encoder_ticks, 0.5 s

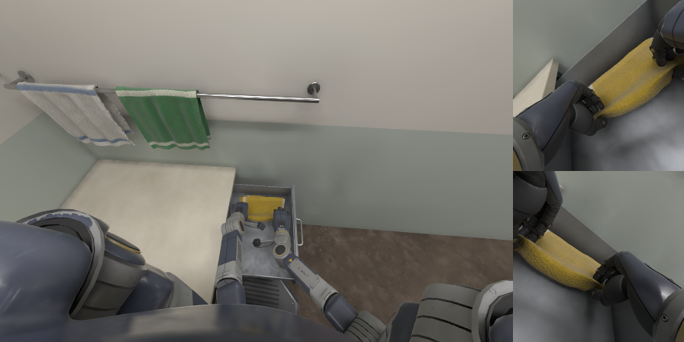R joints -56 -6 10 61 -92 -36 115, 422 -40 708, 45 3 -89, 89 7 45, 16, tips 15 31 124, 21 61 125, 4 62 125, -12 62 122, -28 64 109. L joints -106 32 130 77 -8 -18 -26, 408 116 707, 9 0 -100, -99 -7 -9, 17, tips 15 -30 124, 21 -61 125, 4 -61 125, -12 -62 122, -28 -64 109. Torso joints 675. Base. Head 9 54. Camera 104 10 1526, 58 9 -81, 15 -99 0
1409,1976,2163,2741,1002,1635,3355,16,15,31,124,21,61,125,4,62,125,-12,62,122,-28,64,109,845,2407,3528,2919,1961,1846,1750,17,15,-30,124,21,-61,125,4,-61,125,-12,-62,122,-28,-64,109,675,0,0,2048,2145,2666

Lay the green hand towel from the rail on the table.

1408,1965,2155,2762,1022,1629,3338,22,15,29,124,21,64,125,4,65,125,-12,66,122,-28,67,109,858,2434,3547,2937,2007,1844,1669,22,15,-29,124,21,-64,125,4,-65,125,-12,-65,122,-27,-67,109,674,0,0,2048,2145,2667
